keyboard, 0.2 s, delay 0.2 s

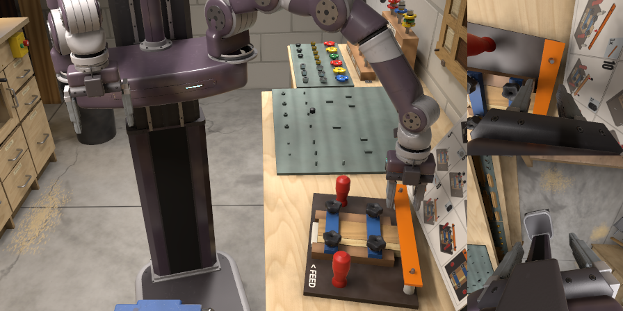R -288 468 873, 0 100 0, -98 0 -21, 94. L 352 696 860, 0 100 0, 98 0 -20, 48. Base. Camera 1630, -2 54 84, 100 4 0

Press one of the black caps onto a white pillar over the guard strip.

L> a3 r18 w23 e1 x10
